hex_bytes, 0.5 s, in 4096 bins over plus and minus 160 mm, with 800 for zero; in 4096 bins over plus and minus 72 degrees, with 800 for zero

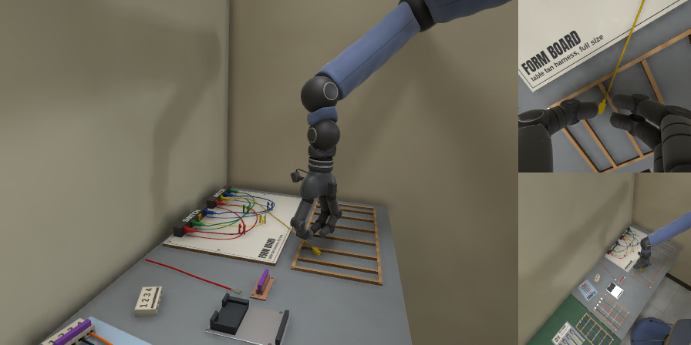R 156 403 845, -1 100 -1, 75 1 67, 16, tips 0 -20 158, 15 19 160, -15 19 160. Base. Camera 446, 1 27 96, 100 -4 0

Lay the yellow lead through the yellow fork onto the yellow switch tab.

84981C9877FC8047E4E39800800800800800800800800800800800800
